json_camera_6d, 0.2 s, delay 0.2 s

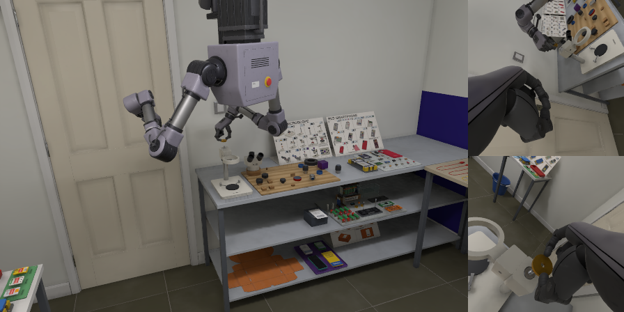R -65 -92 2062, 4 94 33, -88 19 -43, 17, tips 15 24 108, 23 68 110, 5 45 63, -12 43 56, -28 40 51. L -414 -124 1743, -19 75 64, -70 35 -62, 0, tips 15 -40 108, 21 -51 109, 5 -44 68, -12 -41 61, -27 -38 55. Base. Camera 1639, -5 -94 -33
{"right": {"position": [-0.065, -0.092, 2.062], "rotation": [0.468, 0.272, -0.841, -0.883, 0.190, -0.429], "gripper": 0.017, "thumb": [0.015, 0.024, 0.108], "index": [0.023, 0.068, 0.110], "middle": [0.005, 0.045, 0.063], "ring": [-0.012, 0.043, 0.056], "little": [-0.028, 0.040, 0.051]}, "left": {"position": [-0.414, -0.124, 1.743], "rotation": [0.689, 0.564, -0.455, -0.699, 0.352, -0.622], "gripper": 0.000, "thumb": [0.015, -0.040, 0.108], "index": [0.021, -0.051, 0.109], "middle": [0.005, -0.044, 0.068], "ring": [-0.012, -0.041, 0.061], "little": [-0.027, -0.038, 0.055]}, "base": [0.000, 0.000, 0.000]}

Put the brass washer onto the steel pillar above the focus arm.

{"right": {"position": [-0.064, -0.076, 2.068], "rotation": [0.465, 0.225, -0.856, -0.883, 0.184, -0.432], "gripper": 0.003, "thumb": [0.017, 0.030, 0.106], "index": [0.023, 0.063, 0.108], "middle": [0.005, 0.045, 0.064], "ring": [-0.012, 0.043, 0.056], "little": [-0.027, 0.040, 0.051]}, "left": {"position": [-0.415, -0.124, 1.743], "rotation": [0.689, 0.564, -0.455, -0.699, 0.352, -0.623], "gripper": 0.000, "thumb": [0.016, -0.042, 0.107], "index": [0.021, -0.049, 0.108], "middle": [0.005, -0.044, 0.069], "ring": [-0.011, -0.041, 0.061], "little": [-0.027, -0.038, 0.055]}, "base": [0.000, 0.000, 0.000]}
